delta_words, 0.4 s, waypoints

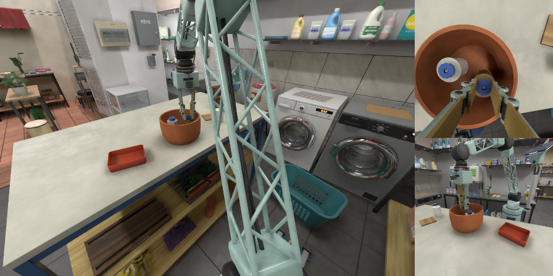R -114 381 860, -1 100 0, 90 1 44, 34. Camera 527, 0 53 85, 100 0 0

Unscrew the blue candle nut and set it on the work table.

R right 0 ccw 3 close 9
